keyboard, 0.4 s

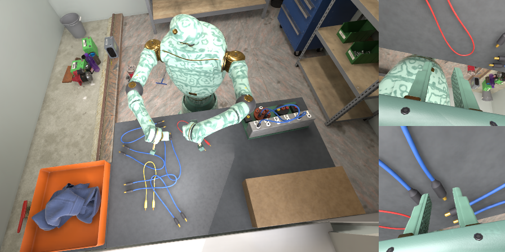R -228 991 435, 0 94 34, -100 -1 3, 33. L -37 873 433, -6 85 53, -99 0 -10, 31. Base. Camera 1028, -6 89 45, 100 7 0

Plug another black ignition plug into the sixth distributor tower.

R> d1 f9 s1 e3
